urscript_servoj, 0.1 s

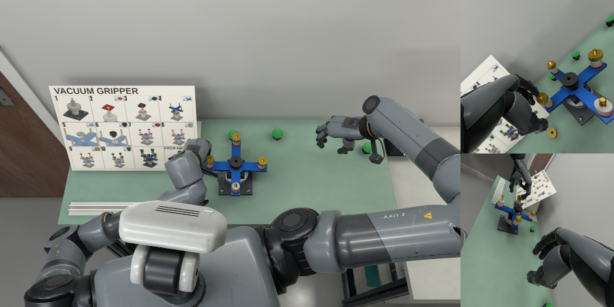R joints 51 134 -77 123 152 -41 -73, 360 -450 212, 1 -1 -100, 71 71 0, 36, tips 17 21 123, 26 73 125, 6 73 125, -13 40 67. L joints 35 20 -65 122 9 -94 61, 426 -90 155, 0 -1 -100, -93 36 0, 45, tips 17 -18 124, 27 -83 125, 6 -75 125, -13 -40 66. Torso joints 747. Camera -40 -46 1141, 43 -12 -89, -26 -97 0
servoj([0.8965, 2.3320, -1.3436, 2.1522, 2.6593, -0.7131, -1.2708]) # right
rq_move(160) # right
set_thumb([0.017, 0.021, 0.123]) # right
set_index([0.026, 0.073, 0.125]) # right
set_middle([0.006, 0.073, 0.125]) # right
set_ring([-0.013, 0.040, 0.067]) # right
servoj([0.6070, 0.3406, -1.1316, 2.1245, 0.1525, -1.6350, 1.0565]) # left
rq_move(137) # left
set_thumb([0.017, -0.018, 0.124]) # left
set_index([0.027, -0.083, 0.125]) # left
set_middle([0.006, -0.075, 0.125]) # left
set_ring([-0.013, -0.040, 0.066]) # left
set_torso([0.747])

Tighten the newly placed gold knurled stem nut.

servoj([0.8984, 2.3416, -1.3474, 2.1592, 2.6637, -0.7120, -1.2775]) # right
set_index([0.026, 0.074, 0.125]) # right
set_ring([-0.013, 0.040, 0.066]) # right
servoj([0.6281, 0.2764, -1.1765, 2.0970, 0.1342, -1.6597, 1.0893]) # left
rq_move(177) # left
set_index([0.026, -0.070, 0.124]) # left
